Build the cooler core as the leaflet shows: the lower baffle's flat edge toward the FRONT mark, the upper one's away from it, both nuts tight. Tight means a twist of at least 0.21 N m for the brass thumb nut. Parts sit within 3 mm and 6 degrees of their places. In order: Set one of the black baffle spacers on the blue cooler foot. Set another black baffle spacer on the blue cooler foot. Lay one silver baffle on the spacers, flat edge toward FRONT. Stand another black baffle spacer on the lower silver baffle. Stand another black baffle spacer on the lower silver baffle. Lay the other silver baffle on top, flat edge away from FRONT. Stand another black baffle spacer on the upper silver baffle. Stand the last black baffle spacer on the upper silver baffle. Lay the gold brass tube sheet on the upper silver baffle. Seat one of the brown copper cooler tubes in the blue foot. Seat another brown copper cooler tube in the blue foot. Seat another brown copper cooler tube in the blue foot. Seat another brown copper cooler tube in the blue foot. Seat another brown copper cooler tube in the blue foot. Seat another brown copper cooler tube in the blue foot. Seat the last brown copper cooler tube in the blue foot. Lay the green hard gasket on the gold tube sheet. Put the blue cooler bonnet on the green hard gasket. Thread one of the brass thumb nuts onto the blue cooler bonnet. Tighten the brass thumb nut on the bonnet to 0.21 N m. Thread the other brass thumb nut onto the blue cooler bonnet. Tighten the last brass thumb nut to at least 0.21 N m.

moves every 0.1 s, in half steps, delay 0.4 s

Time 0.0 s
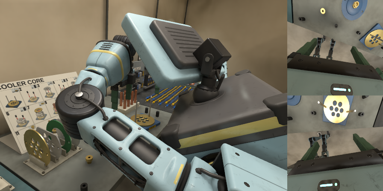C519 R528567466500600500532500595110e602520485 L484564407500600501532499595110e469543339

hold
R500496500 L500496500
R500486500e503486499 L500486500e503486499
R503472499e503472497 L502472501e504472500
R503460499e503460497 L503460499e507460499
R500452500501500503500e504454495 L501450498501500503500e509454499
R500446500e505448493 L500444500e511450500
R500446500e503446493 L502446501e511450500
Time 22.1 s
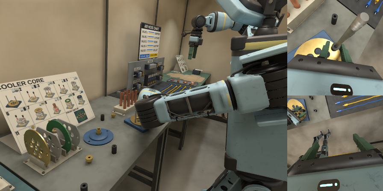C519 R581527527500600500547500588110e658470526 L520613495504574567600499495034e511559382

L463448418498482499500e477472419
L456456413498478499500e481474414
L452470407501476498500e491482407
L451482404501474498500e498488404
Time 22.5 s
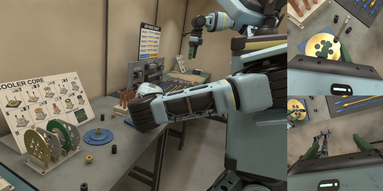C519 R581527527500600500547500588110e658470526 L517600482501574567600499499034e505554369

L448488401500474500500
L450496401500476500500
L448502401500474500500
L450508401498474499500
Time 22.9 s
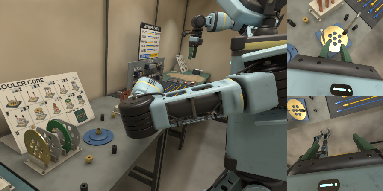C519 R581527527500600500547500588110e658470527 L509591464491574567599499514034e501550351

L450516401498474499500
L452524407500476500500e530484422
L453538409500476500500
L457550415500478500500
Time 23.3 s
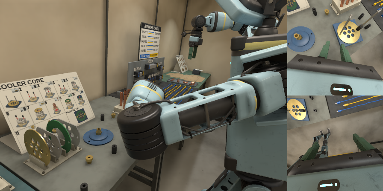C519 R581527527500600500547500588110e658470526 L497589442478574564594499533034e504548330

L461564428500480500500
L466570441500484500500
L477560467499490502500
L487540490
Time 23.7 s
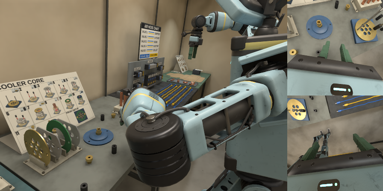C519 R581527527500600500547500588110e658470526 L487594421467574559586499550034e511545313

L493520501500498500500
hold
hold
hold
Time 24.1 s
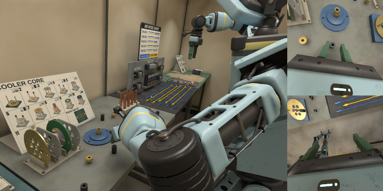C519 R581527527500600500547500588110e658470526 L479608409460574554580499560034e516548306

L496520505
L491542511
L490550513
L491542511
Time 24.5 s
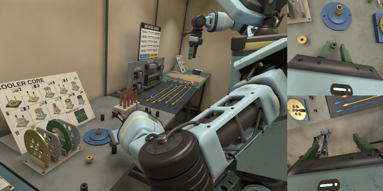C519 R581527527500600500547500588110e658470526 L478611409460574554579499561034e516549306

L493524506
hold
L500500500
hold
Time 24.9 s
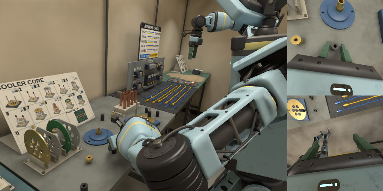C519 R581527527500600500547500588110e658470526 L477619411460574554579499561034e515553310

L500500500500500500477
L500500500
hold
hold
L500498500
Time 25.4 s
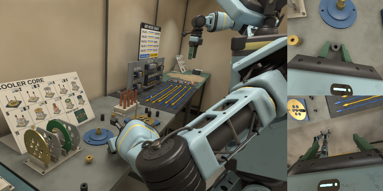C519 R581527527500600500547500588110e658470526 L476621412460574554579499561034e515555311

L500486500e494486500
L499466502
L502438510500502500500
L506418518498504499500
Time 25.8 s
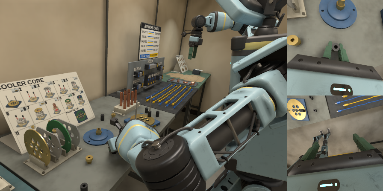C519 R581527527500600500547500588110e658470526 L476621412460574554579499561021e515555311

L509406525498504499500
L509400530500504500500
L512400535500506500500
L514406540500508500500
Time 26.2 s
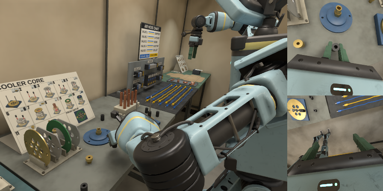C519 R581527527500600500547500588110e658470526 L477611413460574554580499560021e514551310

L517414553500508500500e471472540
L523422566500510500500e467474554
L527440581500514500500
L530460590500516500500
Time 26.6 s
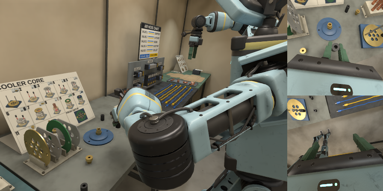C519 R581527527500600500547500588110e658470526 L479590420462574555582499557021e510544312

L534480596500516500500
L535492599500516500500
L534498601500516500500e485502593
L536500601502516501500e490500593
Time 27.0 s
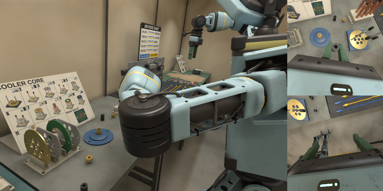C519 R581527527500600500547500588110e658470526 L485575435467574559587499549021e504539323

L535502599502516501500
L531508586500514500500
L519514558500510500500
L509524525
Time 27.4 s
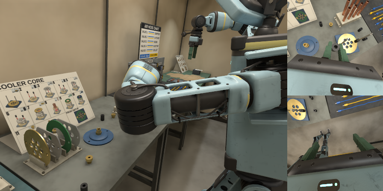C519 R581527527500600500547500588110e658470526 L492573457475574562592499538021e499540344

L504518506
L500506500502500501500
hold
hold
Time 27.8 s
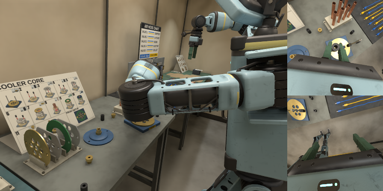C519 R581527527500600500547500588110e658470526 L498575473481575564595499530021e499542361

L501502498
L502506496501500498500
L502510496
L501510498
L500512500
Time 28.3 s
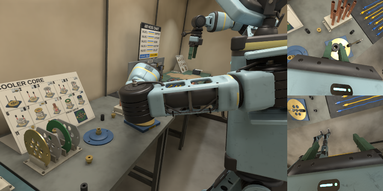C519 R581527527500600500547500588110e658470526 L498577473480574564595499530021e500543361

L499514502
L500510500
hold
hold
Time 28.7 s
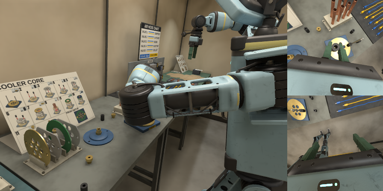C519 R581527527500600500547500588110e658470526 L498579472481574565595498530021e500544360

hold
L500518500
L500538500
L500560500e508524501
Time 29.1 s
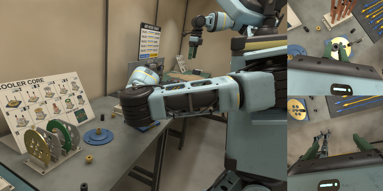C519 R581527527500600500547500588110e658470526 L498581472481574565595498530021e500545360

L500574500
L500582500
L500582500
L500580500
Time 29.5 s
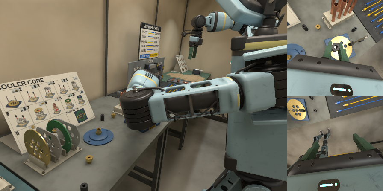C519 R581527527500600500547500588110e658470526 L498586472481574565595498530020e501548360

L500574500
L500552500
L500528500
L500510500
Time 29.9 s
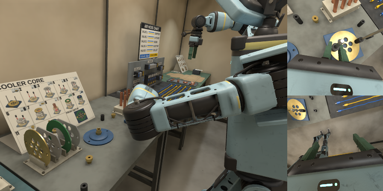C519 R581527527500600500547500588110e658470526 L498604472481574565595498530020e504556360

hold
hold
L500500500500500500514
hold
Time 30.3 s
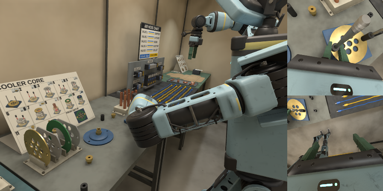C519 R581527527500600500547500588110e658470526 L498614473481574565595498530021e507561361

hold
hold
L501498498
L504488491e493488491
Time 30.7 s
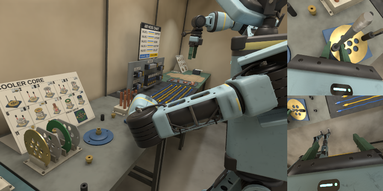C519 R581527527500600500547500588110e658470526 L498614473481574565595498530034e507562361

L505476478
L505456457498498499500
L501442440498494499500
L472444430497486497500
L444456425495480496500
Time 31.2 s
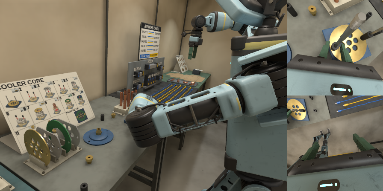C519 R581527527500600500547500588110e658470526 L498612471481574565595498530035e506561360

L425468426493474495500
L418474427493472495500e494466452
L417478429493472495500e493466458
L416478431493470495500
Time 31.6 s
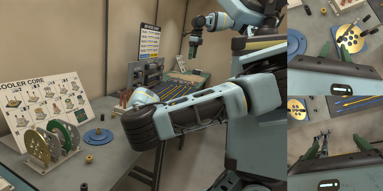C519 R581527527500600500547500588110e658470526 L495601458477575562593498537035e504555349

L415478428493470495500
L415474428493472495500
L415478428493472495500
L417478429493470495500
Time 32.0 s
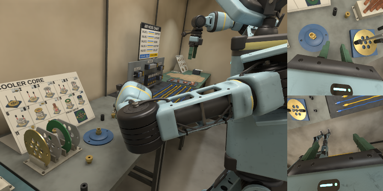C519 R581527527500600500547500588110e658470526 L477595442468579552583497556035e502548337

L419478430493470495500e498474484
L419478430493472495500e498472490
L420484432493472495500
L423490440494474498500
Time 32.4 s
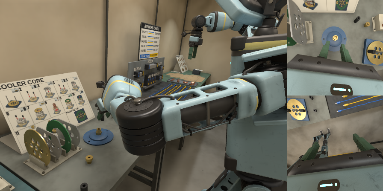C519 R581527527500600500547500588110e658470526 L459590426461583541569497572035e502544331

L444508464496484498500
L468516489498492499500
L487512499
L496504500
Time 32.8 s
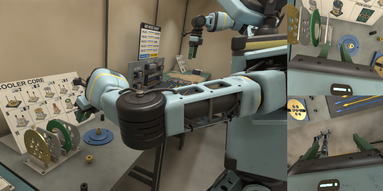C519 R581527527500600500547500588110e658470526 L441586411457586528552498585035e502539328

hold
hold
L491520505
L481540509497500501500
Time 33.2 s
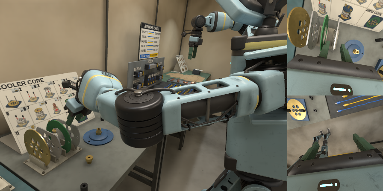C519 R581527527500600500547500588110e658470526 L435589408456587525547499588035e502539331

L478546511
L481536509
L490520504
hold
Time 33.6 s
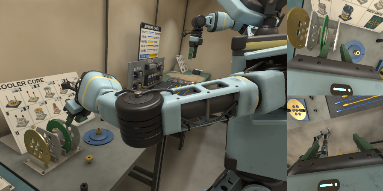C519 R581527527500600500547500588110e658470526 L433591409456586524547499588035e501540331

hold
hold
L500502500500500500465
hold
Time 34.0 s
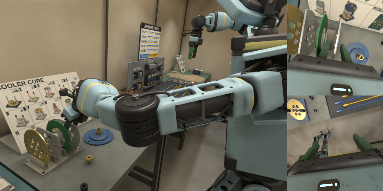C519 R581527527500600500547500588110e658470526 L430598411456587524547500588035e501543337

hold
hold
hold
hold
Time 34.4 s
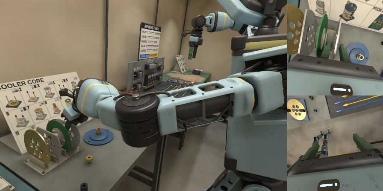C519 R581527527500600500547500588110e658470526 L430598411456587524547500588020e501543336

L500496500
L500484500
L502464501
L505434504500504504500e494468489
L511416511499508508500
L525430523498514516500
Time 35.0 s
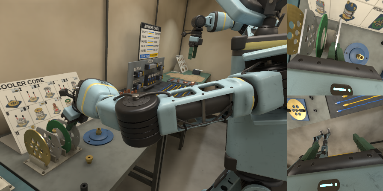C519 R581527527500600500547500588110e658470526 L430598411456587524547500588003e501543336

L538458533496520526500
L543482537494524530500
L543490537497524529500
L545496538497524529500
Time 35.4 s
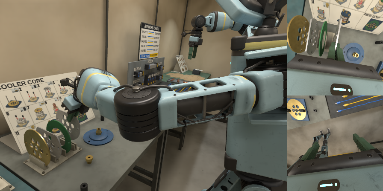C519 R581527527500600500547500588110e658470526 L431585412454585525549502587003e500538334

L543496537494524530500
L543494537494524530500
L545494538497526529500e503508499
L545494538497524529500e502508501
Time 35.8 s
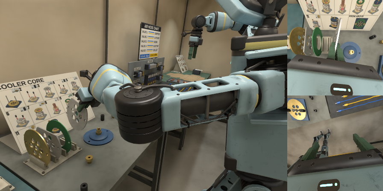C519 R581527527500600500547500588110e658470526 L440579419442575530561516578003e501538331

L545496538495524528500e500512504
L548496541495524528500e501516509
L549496540496524531500e501516509
L547492539496524531500e502514510
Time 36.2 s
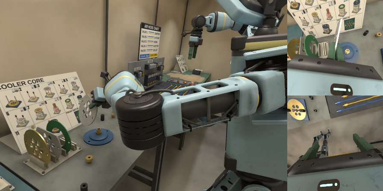C519 R581527527500600500547500588110e658470526 L450578427432562540569534565003e502540330

L547496539494524530500
L547494539496524531500
L549496540497524529500
L549494540497524529500
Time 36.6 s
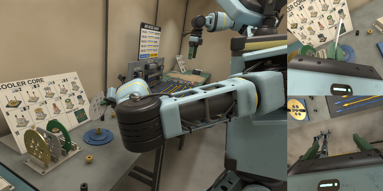C519 R581527527500600500547500588110e658470526 L460577436428548550569551551003e502543331

L551494538494524530500
L551494538494524530500e499508517
L549496538496524531500e497506518
L549494540496524531500
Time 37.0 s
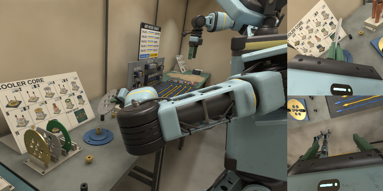C519 R581527527500600500547500588110e658470526 L470576444429534561564568537003e503547334

L551496538495524528500
L551492538497524529500
L551496538496526531500
L550498536494524530500
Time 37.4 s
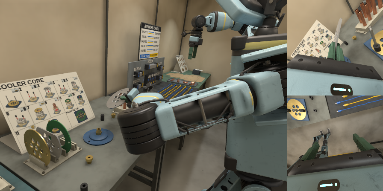C519 R581527527500600500547500588110e658470526 L481575453435521573552582523003e503550338

L552496537495524528500e498498525
L551498538497524529500e497496527
L551500538496524531500
L551510534495522528500
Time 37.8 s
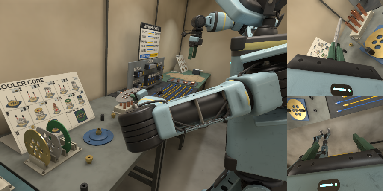C519 R581527527500600500547500588110e658470526 L492574461446510583535593512003e503552342

L547516532496522526500
L532524522498514516500
L515528511499506508500
L506520502
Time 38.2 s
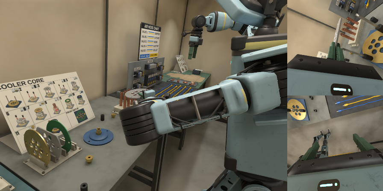C519 R581527527500600500547500588110e658470526 L504574469460503592515599504003e502552348

hold
hold
hold
L498502499502500501500
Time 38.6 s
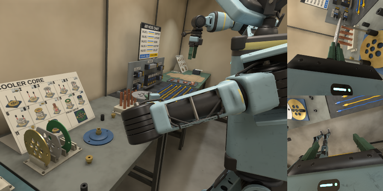C519 R581527527500600500547500588110e658470526 L511579474470500595501600500003e503555352

L498504499
L500506500502500501500
L500508500e500502504
L500514500
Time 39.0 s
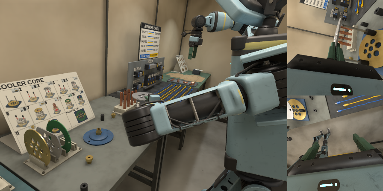C519 R581527527500600500547500588110e658470526 L511580474470500595501600500003e504556352

L500514500
hold
hold
hold
